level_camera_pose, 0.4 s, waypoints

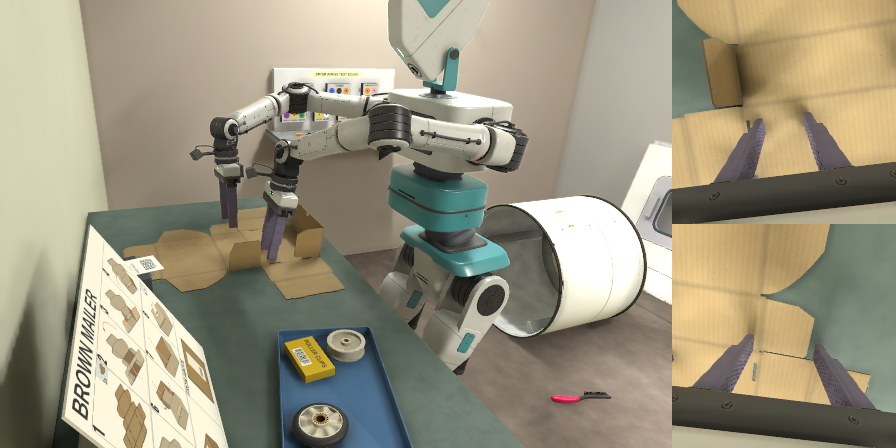R -289 525 1326, 3 100 -7, -41 8 91, 84. L -153 538 1152, -20 98 -9, -40 0 92, 54. Base. Camera 554, 1 37 93, 100 -4 0
R428631582503600493459508591084 L462634538480598491460500592054 B500500500

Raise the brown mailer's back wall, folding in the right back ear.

R427632581503600493459508591084 L462639538481598492460500592055
